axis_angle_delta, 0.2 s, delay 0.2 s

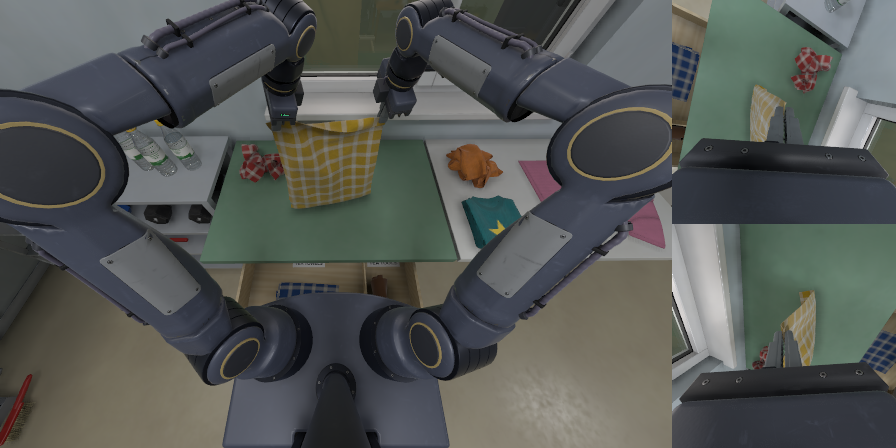R 568 -121 1117, 34 9 -93, -90 -24 -36, 2. L 499 140 1146, 28 31 -91, 90 24 36, 2. Base. Head 0 60. Camera 39 0 1482, 50 0 -87, 0 -100 0

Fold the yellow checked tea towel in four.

right position: -4.0 -1.1 -4.0; rotation: -0.27 0.96 0.00 5.8; gripper: 0.0
left position: -4.0 -1.1 -4.0; rotation: -0.25 0.97 -0.01 5.7; gripper: 0.0
base: 0.0 0.0 0.0
